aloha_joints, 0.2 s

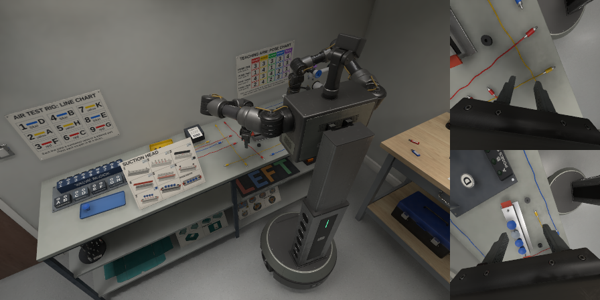R joints 104 14 -111 104 -70 9 -85, 493 -107 256, 0 0 -100, -100 10 0, 71. L joints 84 36 -112 118 -69 -17 45, 409 244 117, 0 0 -100, -82 58 0, 39. Torso joints 891. Base. Camera -737 683 1248, 70 -17 -69, -31 -95 -7
[1.458, 0.630, -1.958, 2.068, -1.210, -0.289, 0.787, 0.35, 1.813, 0.248, -1.934, 1.821, -1.219, 0.155, -1.488, 0.65, 0.891, 0.000, 0.000, 0.000]

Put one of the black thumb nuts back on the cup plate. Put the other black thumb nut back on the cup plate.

[1.451, 0.556, -1.930, 2.001, -1.227, -0.261, 0.951, 0.35, 1.764, 0.258, -1.958, 1.818, -1.197, 0.104, -1.502, 0.54, 0.891, 0.000, 0.000, 0.000]
